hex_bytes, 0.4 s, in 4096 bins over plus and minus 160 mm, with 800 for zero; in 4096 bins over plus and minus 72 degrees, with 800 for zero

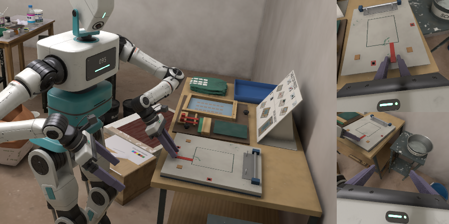R -98 726 981, 69 71 17, 24 0 -97, 128. L 106 853 1335, 62 77 -14, -22 0 -98, 31. Base. Camera 1719, 4 45 89, 100 -9 0

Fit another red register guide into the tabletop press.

80080080080080080000090B6346848038027FBC2D800800800
